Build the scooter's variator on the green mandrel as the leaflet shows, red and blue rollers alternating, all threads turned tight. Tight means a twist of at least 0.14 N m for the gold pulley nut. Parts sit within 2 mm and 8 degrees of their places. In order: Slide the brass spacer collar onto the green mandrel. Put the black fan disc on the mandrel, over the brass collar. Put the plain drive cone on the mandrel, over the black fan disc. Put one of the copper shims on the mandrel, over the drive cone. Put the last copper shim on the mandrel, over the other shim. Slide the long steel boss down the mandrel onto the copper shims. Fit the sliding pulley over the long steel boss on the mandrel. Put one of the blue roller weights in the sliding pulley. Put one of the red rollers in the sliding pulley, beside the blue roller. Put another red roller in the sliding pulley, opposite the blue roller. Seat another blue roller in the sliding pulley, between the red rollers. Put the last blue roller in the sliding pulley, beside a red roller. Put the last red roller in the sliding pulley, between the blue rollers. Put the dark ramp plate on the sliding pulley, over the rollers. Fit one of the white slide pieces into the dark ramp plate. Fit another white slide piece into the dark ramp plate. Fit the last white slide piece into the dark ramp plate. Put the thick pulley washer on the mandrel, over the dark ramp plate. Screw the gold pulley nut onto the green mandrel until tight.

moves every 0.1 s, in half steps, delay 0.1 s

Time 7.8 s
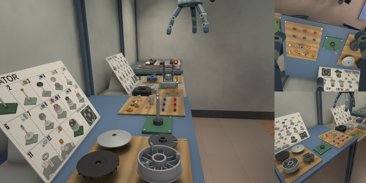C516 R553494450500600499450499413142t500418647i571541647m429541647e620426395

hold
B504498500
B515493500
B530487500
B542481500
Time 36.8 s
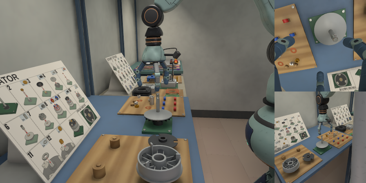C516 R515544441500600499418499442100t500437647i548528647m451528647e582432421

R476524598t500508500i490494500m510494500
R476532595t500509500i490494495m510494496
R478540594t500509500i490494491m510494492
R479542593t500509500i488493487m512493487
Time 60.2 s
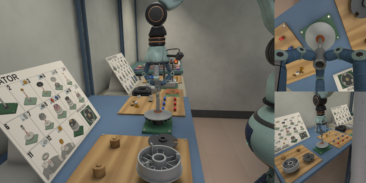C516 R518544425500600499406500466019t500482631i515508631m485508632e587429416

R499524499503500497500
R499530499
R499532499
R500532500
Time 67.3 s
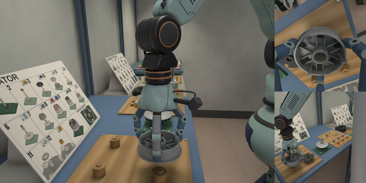C516 R512558359500600499406500465096t500443647i549528647m452527647e570439391

R507462594
R507462594503498500500
R507462597
R507460597
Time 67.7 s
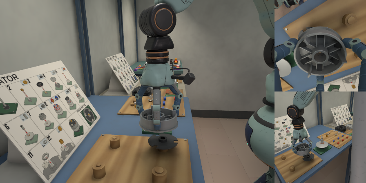C516 R514549383500600499407500464096t500443647i549528647m452527647e578433401

R507460594500498500500
R507462594
R507468597501498499500
R507472599
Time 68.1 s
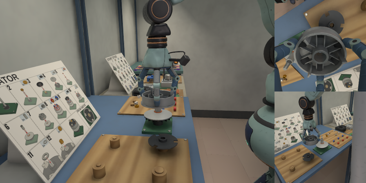C516 R516542401500600499407499463096t500443647i549528647m452527647e586429409

R507480599
R507490597
R507498581503498500500i479489498
R505502558
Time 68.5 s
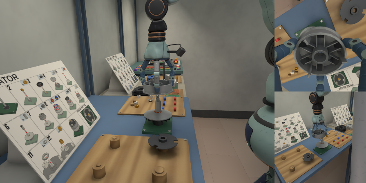C516 R518540421500600499408499462096t500443647i549528647m452527647e589428414

R502500531
hold
R500498500
hold
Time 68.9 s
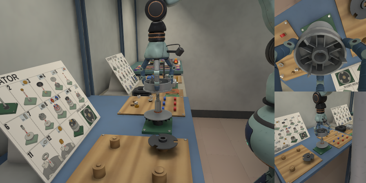C516 R518540425500600500408500461096t500443647i549528647m452527647e589428415

hold
hold
R500508497
R500518497
R500532500
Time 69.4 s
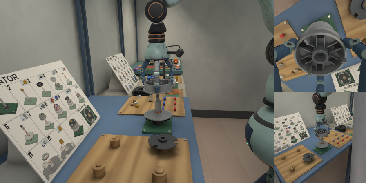C516 R518543425500600500408500461096t500443647i549528647m452527647e587429415

R500538500
R500532500
R500522500
R500518500
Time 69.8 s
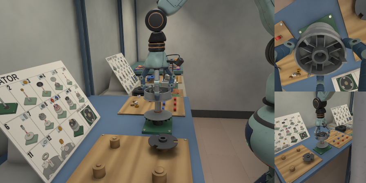C516 R518550425500600500408500461096t500443647i549528647m452527647e583431416

R500520500
R500532500
R500542500
R500536500
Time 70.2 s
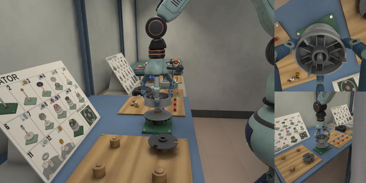C516 R518557425500600500408500462096t500443647i549528647m452527647e579433417

R500522500t500511500i484492499m516492499
R501510501t500504500i495497500m505497500
Rt500499500i501501500m499501500
R500500500t500497500i503502500m497502500
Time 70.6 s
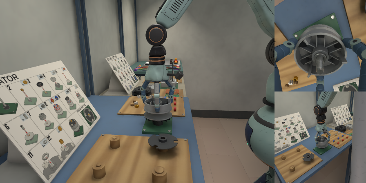C516 R518560425500600500408500461100t500442647i551529647m451528647e577435417

Rt500495500i504502500m496502500
Rt500492500i507504500m492504500
Rt500494500i504503500m494503500
Rt500497500
hold
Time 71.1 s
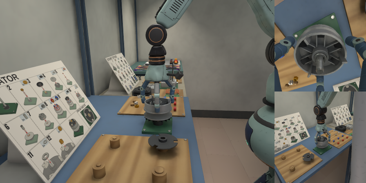C516 R518560425500600500408500462114t500435647i556532647m444532647e577435417

Rt500501500
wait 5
R503500500
hold
hold
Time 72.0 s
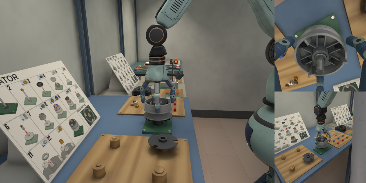C516 R518560425500600500408500461114t500435647i556532647m444532647e577434417

hold
R499474501
R500446503t500506500i496498500m504498500
R504428516t500512500i491495500m509495500
R508428536i491495500m509495500
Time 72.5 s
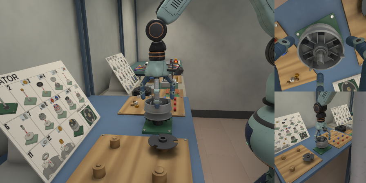C516 R518552426500600500408500461109t500439647i554531647m446531647e583431417

R514454566500502500500t500507500i491495500m509495500
R519488591500504500500t500504500i491494500m510495500
R521512600t500503500i490494500m510495500
R521524600501502499500t500505500i490494500m510494500
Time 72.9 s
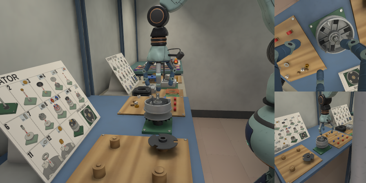C516 R523546444499600499407499463082t500449647i541524647m459524647e587430421

R521536597501502499500t500507500i489494500m510494500
R520544593500504500500t500511500i489494500m511493500
R519550591t500512499i489494499m511493499
R519550591503502500500t500513499i488493499m512493499
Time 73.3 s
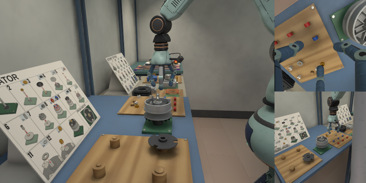C516 R527553463500600498406499465059t500458647i530518647m470517647e582435431

R520548590503504500500t500513500i489494500m511494500
R520548590t500511500i496497500m504498500
R519548589501502499500t500511500i496498500m504498500
R519546586501502499500t500504498i493496497m507496497
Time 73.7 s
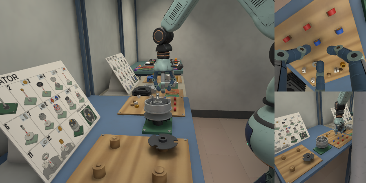C516 R531564483500600499406499467033t500474647i520512647m480512647e578443444

R515538570t500504500i498499500m502499500
R512526549501502501500t500504499i494497498m506497498
R506512524t500511496i489493494m511493494
Rt500501500i498499500m502499500
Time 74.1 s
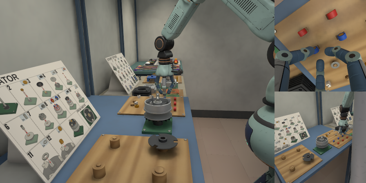C516 R535571496500600499405499468020t500480645i515509645m485509645e576448451

R499500499t500497502i505503503m495503503
Rt500495503i508505504
R500502500m495503502
R499514501
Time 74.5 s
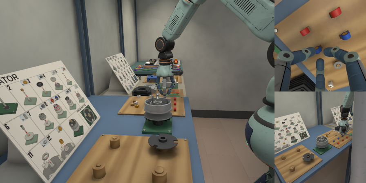C516 R534572496500600499405499468024t500480647i517510646m483510647e576448451

R499526501
R499528501
R500522500
R500512500
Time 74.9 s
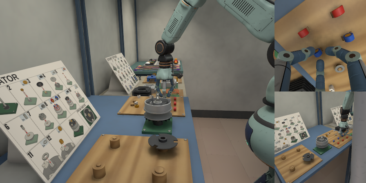C516 R534577497500600499405499468025t500479647i518510647m482510647e574451453

hold
hold
Rt500505500i496497500m505497500
hold
Rt500505500i495497500m505497500
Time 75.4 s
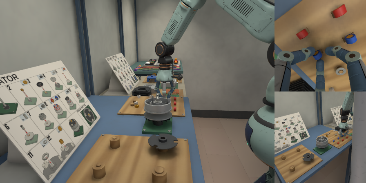C516 R534577497500600499405499468021t500482647i516509647m484509647e574451454

Rt500505500i495497500m505497500
Rt500505500i495497500m505497500
Rt500501499i498499499m502498498
Rt500504497i495497496m507495495
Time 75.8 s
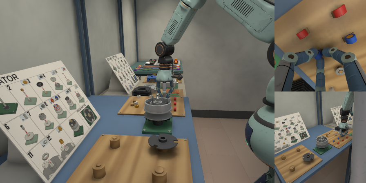C516 R534577497500600499405499468011t500486647i511506647m488508648e574451454

Rt500509495i491495494m512492492
Rt500511494i489494493m513491492
Ri492495495
R499496499t500508496i495497497m509491494
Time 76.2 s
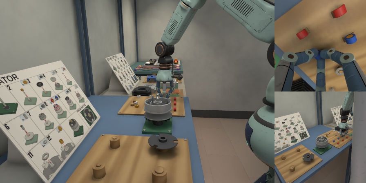C516 R534577497500600499405499468006t500487646i507504644m490508646e574451454

R497482494t500506497i497498498m507492495
R496464484497500500500
R493454460494500500500t500507497
R487454436490500501500m506492496
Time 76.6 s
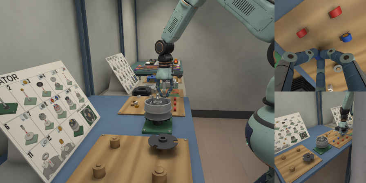C516 R533572494499600498405499468007t500486646i507504644m490507646e576447449

R484454420489498502500
R481454411489498502500t500508496i495498497m508491494
R481454409487500501500t500510496i494497497m509490494
R481454409487498501500t500511495i493496496m511489493
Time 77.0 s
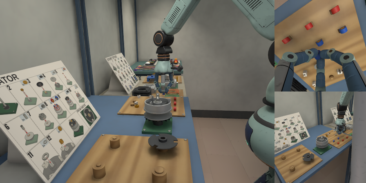C516 R530562476498600491406495468007t500486646i507504644m490507646e579440439

R481454409486498502500
R481454409486498502500
R481454409486500502500i495497497m510488492
R480456410486500502500
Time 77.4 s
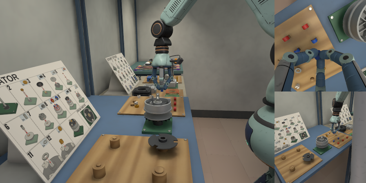C516 R525551453496598480406490467006t500487646i506503643m490507646e583434430

R480460407486498502500
R480464404486498502500
R479476403486500502500
R480494404486498502500
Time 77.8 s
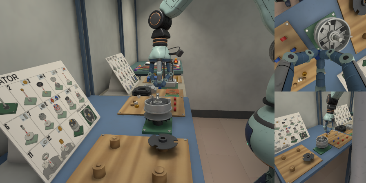C516 R520543432495596471407485468006t500487646i506503643m490507646e586431423

R484528417487498501500
R486556434487500501500
R492560464491500502500
R498552489496500501500m510487492
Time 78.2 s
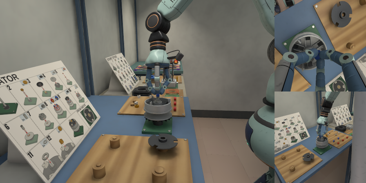C516 R517550418495593464407482468006t500487646i506503643m490507646e580434422

R500528500
R501510501499500501500
Ri496498498
R500500500
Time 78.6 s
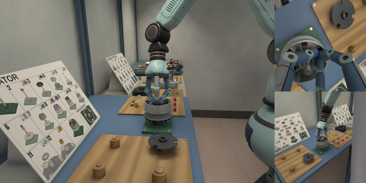C516 R517556417494593463407481468006t500486646i506503643m489506646e578435423

hold
R499502499500502503500
R500504497
R501506499500502503500
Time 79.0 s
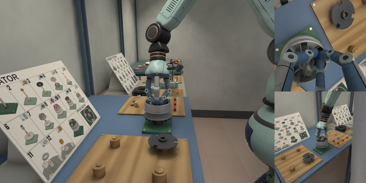C516 R517556417492592463407480469006t500486646i506503643m489506646e578435423

R500506500t500511494i497498498m509486492
R500504500
hold
hold
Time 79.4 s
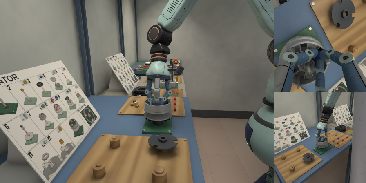C516 R517557417491592463407479470006t500486646i506503643m489506646e578435423

Rt500509496i498499499m508492494
Rt500503499i499500500m503497499
Rt500499500i501501500m499500500
Rt500497500i503502500m497501500
Rt500496500i504502500
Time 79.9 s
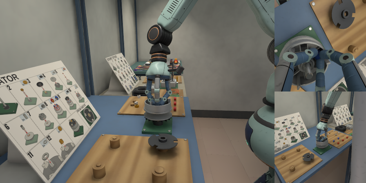C516 R517557417491592463407479470009t500485647i506503643m488507647e578435423

Rm498501499
Rt500499500i503502501m498501500
Ri504503502m498501500
R500498500i505503502m498501500
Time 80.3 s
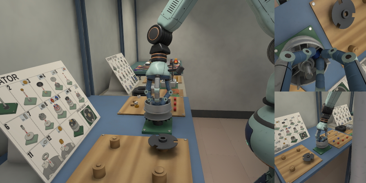C516 R517557417491592463407479470015t500482647i510506644m485508646e578435423

R500490500i505503502
R500480500
R500460500
R504442507501500499500t500498500i503502501m498501501
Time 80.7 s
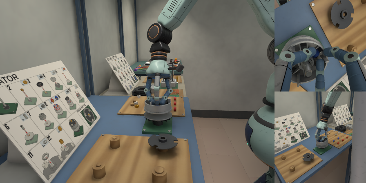C516 R517554417492592463407479470020t500482647i515509646m484509646e581433422

R520448533507500499500
R537468561513502496500m499501500
R546486580517502495500
R549502586517500495500
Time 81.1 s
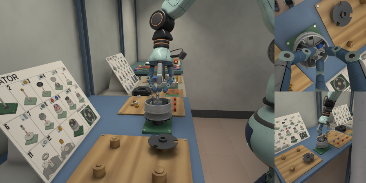C516 R523544426493595469406483469024t500480647i517510647m483510647e590429422

R549518583519500494500
R546534577520502495500
R541556568520502495500
R534572558520500495500
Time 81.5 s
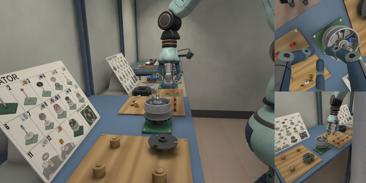C516 R534552446496599484406491468024t500480647i517510647m483510646e590429425

R529582549520500495500
R524582541520502495500
R518568532516502496500
R513548520511500498500
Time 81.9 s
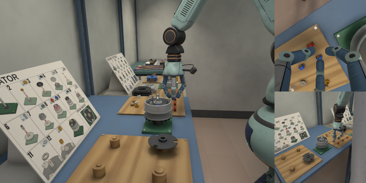C516 R540568455500600496405498468024t500480647i517510647m483510646e582435431

R507524510
R503508503
hold
hold
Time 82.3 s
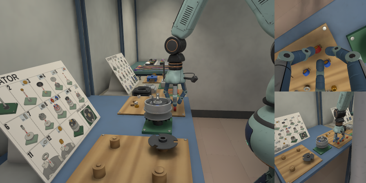C516 R541571457500600499405500468024t500480647i517510647m483510646e580436432

R501516501
R500530503500502500500
R500530503
R500522500t500505500i496497500m504498500
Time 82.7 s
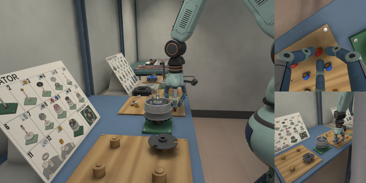C516 R541576457500600499405500469024t500480647i517510647m483510646e577439434

R501512499
R500504500t500505500i495497500m504498500
Rt500505500i495497500m504498500
Rt500505500i495497500m504498500
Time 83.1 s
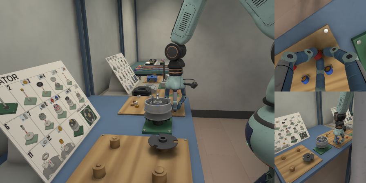C516 R541578457500600499405500469014t500485647i513507647m487508647e576440435

Rt500501499i498499499m501499499
Rt500504497i495497496m506495496
Rt500508495i491495494m511492493
Rt500511495i489494493m512491492
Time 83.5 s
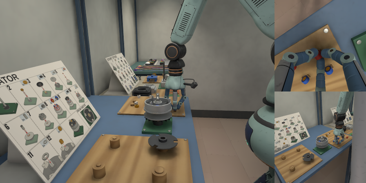C516 R541578457500600499405500469007t500487646i507504644m489508646e576439435

Rt500510495i492495495
R500496500t500508496i495497497m509492494
R499480496500496500500t500506497i497498498m507493496
R496460490499490499500
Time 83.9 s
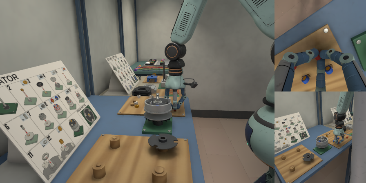C516 R541576457500600499405500468006t500487646i506503644m489508646e578438434

R490440477495476494500
R482426462491462490500m507492496
R474418451486450488500t500508496i495498497m508491494
R473418444484444488500t500509496i494497497m509490494
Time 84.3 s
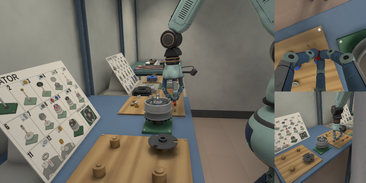C516 R537560449507600494417502444007t500487646i507504644m489508646e583433427

R469420436481442488500t500510495i493496496m511490493
R465432429478444491500
R461448419475442490500
R461470413475444493500m510490493
